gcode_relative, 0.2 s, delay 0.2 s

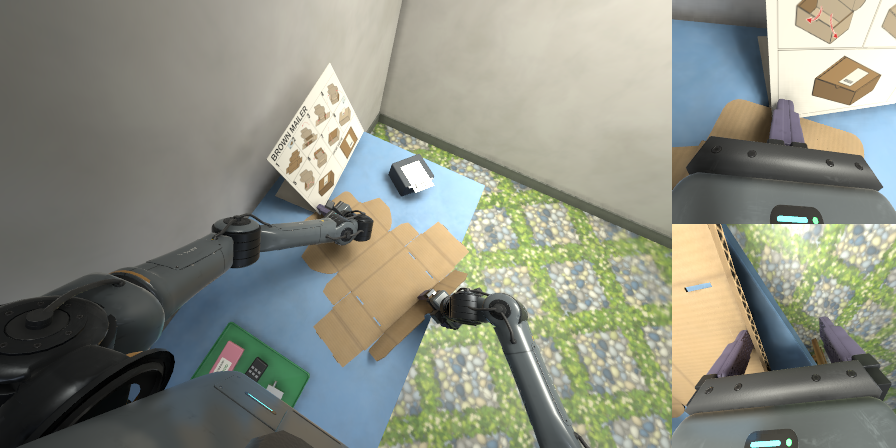R 402 -223 812, 2 5 -100, -37 -93 -5, 94. L 520 264 833, 19 81 -56, 98 -22 1, 0. Base. Camera 209 28 1673, 32 18 -93, 49 -87 0

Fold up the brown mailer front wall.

T1 G91 G1 X-0.3 Y-1.3 Z0.0
T2 G91 G1 X0.5 Y1.6 Z-0.2 A0.0 B0.0 C0.0 S0.2
